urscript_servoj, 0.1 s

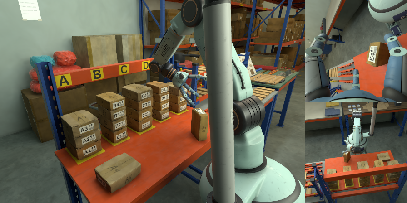R joints 10 16 111 -29 96 -25, 228 -170 252, -77 -36 -52, 47 22 -85, 142, tips 0 -79 147, 69 40 147, -69 40 146. Torso joints 239. Base. Camera -238 573 545, 68 -63 -37, -68 -73 -2
servoj([0.1800, 0.2791, 1.9301, -0.5004, 1.6739, -0.4348])
rq_move(0)
set_thumb([0.000, -0.079, 0.147])
set_index([0.069, 0.040, 0.147])
set_middle([-0.069, 0.040, 0.146])
set_torso([0.239])
set_base([0.000, 0.000, 0.0000])

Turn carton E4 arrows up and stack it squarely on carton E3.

servoj([0.3532, 0.2885, 1.8559, -0.3163, 1.6701, -0.3721])
set_index([0.070, 0.040, 0.147])
set_middle([-0.070, 0.040, 0.146])
